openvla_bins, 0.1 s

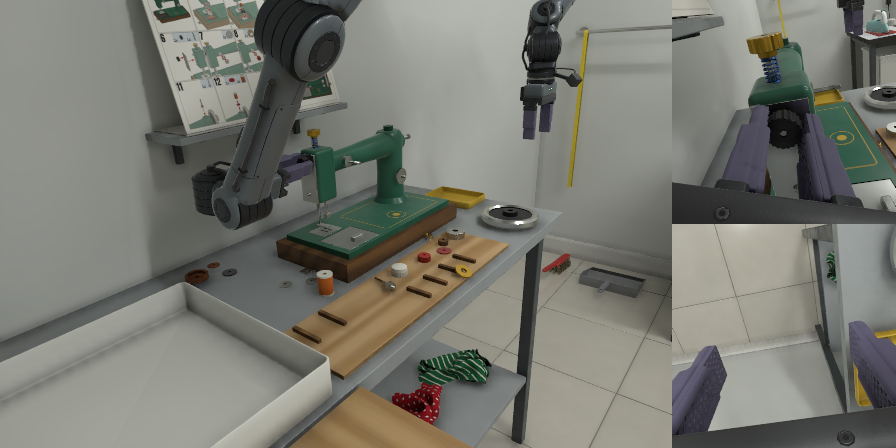R 532 -246 1253, 7 93 36, -68 31 -66, 94. L -73 -121 964, 67 -31 67, 71 52 -47, 25. Base. Camera 449, -7 -93 -36

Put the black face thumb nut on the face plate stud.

128 128 128 128 128 128 255 128 128 128 154 116 153 53 128 128 128
